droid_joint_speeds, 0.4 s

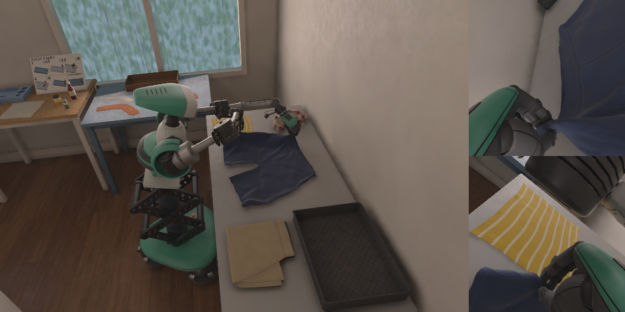R joints 131 1 -111 90 -57 36 171, 430 208 87, 0 -1 -100, 9 100 -1, 0, tips 15 42 122, 21 57 125, 4 58 125, -13 52 122, -27 54 109. L joints 94 20 -62 40 89 -60 -55, 768 140 63, 24 3 -97, -46 88 -9, 0, tips 16 -44 122, 21 -59 125, 4 -59 125, -13 -55 121, -27 -57 110. Torso joints 148. Base. Camera 286 -1392 1173, 6 78 -62, 99 -13 -6

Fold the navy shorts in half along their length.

[0.11, 0.40, 0.14, 0.24, 0.12, 0.24, -0.19, 1.00, 0.000, 0.000, 0.000, 0.000, 0.000, 0.000, 0.000, 0.000, 0.000, 0.000, 0.000, 0.000, 0.000, 0.000, 0.000, 0.05, -0.02, -0.02, 0.07, -0.07, 0.01, 0.10, 1.00, 0.000, 0.000, 0.000, 0.000, 0.000, 0.000, 0.000, 0.000, 0.000, 0.000, 0.000, 0.000, 0.000, 0.000, 0.000, 0.000, 0.000, 0.000, 0.000]
